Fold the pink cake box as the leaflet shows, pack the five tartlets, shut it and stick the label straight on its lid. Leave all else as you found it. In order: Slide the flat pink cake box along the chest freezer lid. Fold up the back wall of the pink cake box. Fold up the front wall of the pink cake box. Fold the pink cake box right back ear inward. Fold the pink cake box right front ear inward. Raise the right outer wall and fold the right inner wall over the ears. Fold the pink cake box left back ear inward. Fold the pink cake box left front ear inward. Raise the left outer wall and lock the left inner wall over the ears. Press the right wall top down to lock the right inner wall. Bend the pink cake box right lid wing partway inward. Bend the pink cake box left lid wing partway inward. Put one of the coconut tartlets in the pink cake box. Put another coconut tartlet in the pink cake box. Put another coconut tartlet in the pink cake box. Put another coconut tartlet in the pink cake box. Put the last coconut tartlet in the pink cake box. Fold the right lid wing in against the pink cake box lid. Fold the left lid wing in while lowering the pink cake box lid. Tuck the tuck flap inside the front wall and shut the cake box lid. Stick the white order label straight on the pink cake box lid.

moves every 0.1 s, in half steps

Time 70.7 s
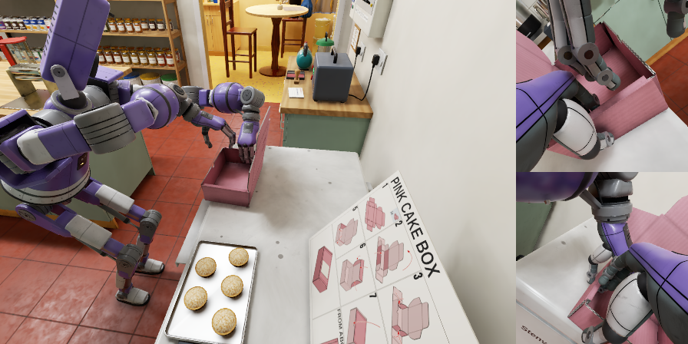C540 R467626447515599499599485496063t515507624i521586626m504586625r488587622e418570373 L490641442505600496518503598003t517464623i523446625m504445625r488442620e433608502

L527508498
L517508498
hold
hold
hold
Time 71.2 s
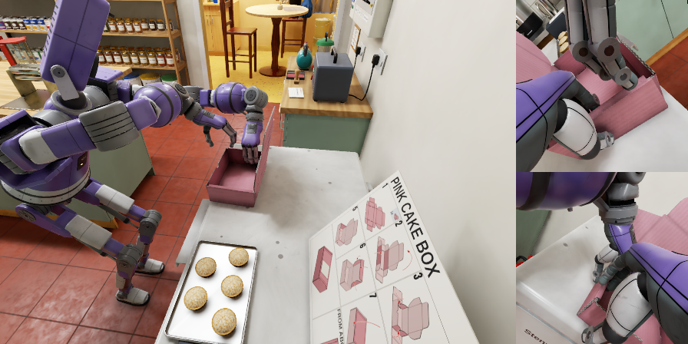C540 R467626448515599499599485496063t515507624i521586626m504586625r488587622e419570376 L493641442505600496518503598003t517464623i523446625m504445625r488442620e434606498

R505514504500508500500 Lt503476490i497513495m500508497r500501500
R508526509500514500500 Lt502482493i498510496m500506497r500500501
R508530509500510500500 Lt501486495i498508497m500505498
R506526502 Lt501489497i499506498m500504499
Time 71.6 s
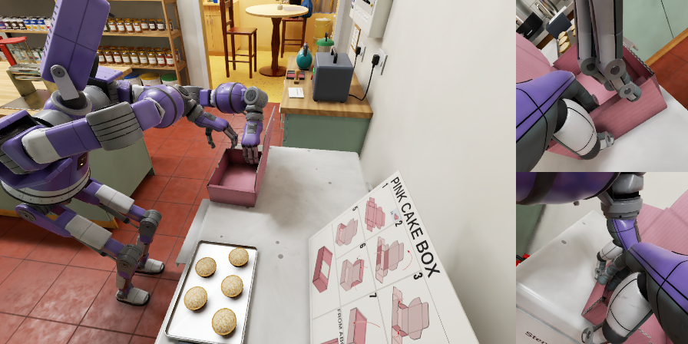C540 R468629449516599498598484490063t515507624i521586626m504585625r488587622e420572379 L493641442506600496518503598004t516464623i521445625m504444625r487442621e434606498

R503530500m500502501 Lt501491497i499505498
R503536500 Lt502492498i500504499m500503499
R500534500501500506500m501503503 Lt502493498i500504499
Lt502494499i500504499
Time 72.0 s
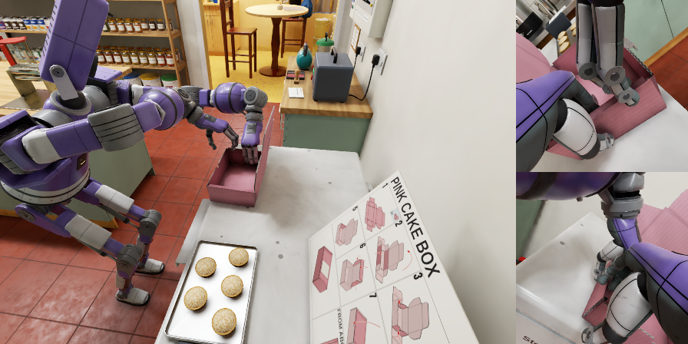C540 R469631449519598497597481489062t515507624i521586626m503584622r488587622e420573380 L493641442506600496518503598005t516465623i521444626m503444626r487442621e434606498

Lt501495499i500503499
R501530498m501503505
hold
Rm501504506
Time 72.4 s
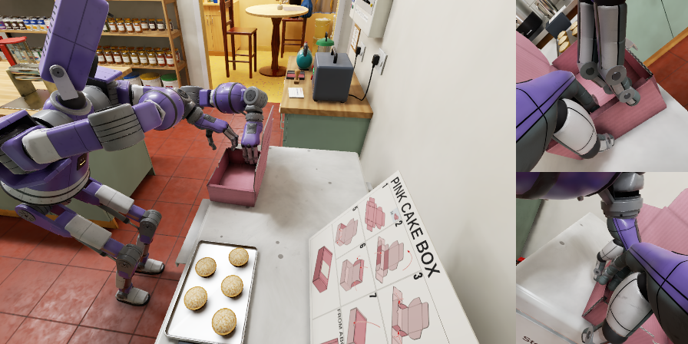C540 R469631449520598497597480489062t515507624i521586626m504584622r488587622e420574380 L493641442506600496518503598006t516465624i521444626m503444626r487442621e434607498

Rm501505506 Lm501503499
R501532498m501506506
R501538498
R501540498m501507505 Lt502495498
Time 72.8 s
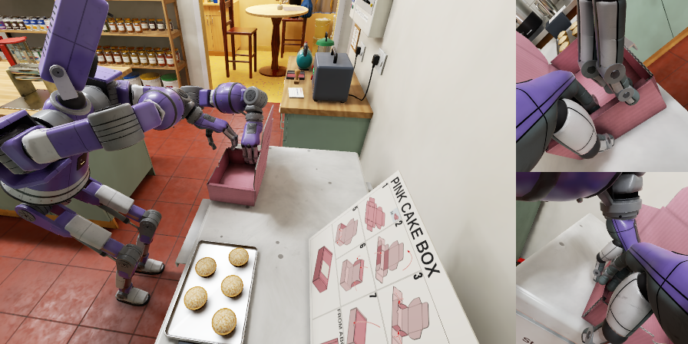C540 R469630449520598497597480489062t515507624i521586626m504584624r488587622e420573380 L493641442506600496518503598006t516465624i521444626m504444626r487442621e434607498

Rm501508505
hold
R502540497m500508505
hold
Rm500509505
hold
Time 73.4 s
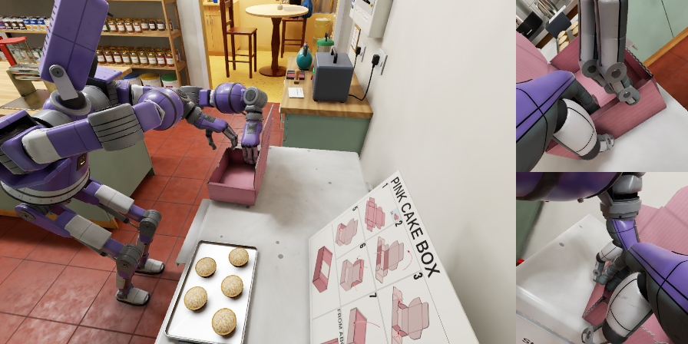C540 R469631449521598497597479489063t515507624i521586626m504584624r488587622e420574380 L493642442506600496518503598006t516465623i521445626m504444626r487442621e434607498

R501526496m500509505e501504498
R496500495
R496478476502496514500m499508504
R496460446503494512500m499507502
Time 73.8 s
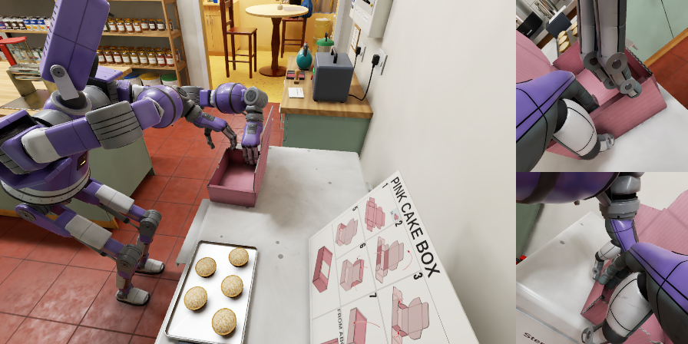C540 R468629448518598497598482489065t515507624i521586626m504590628r488587622e419571378 L493642442506600496518503598006t516465623i521444626m504444626r487442621e434607498

R492454413503494510500m500498498e471476404
R490468386501494511500m500494497e460484385
R493482371500496513500e450496378
R503490366502498514500m500497498e446506387 L502506501
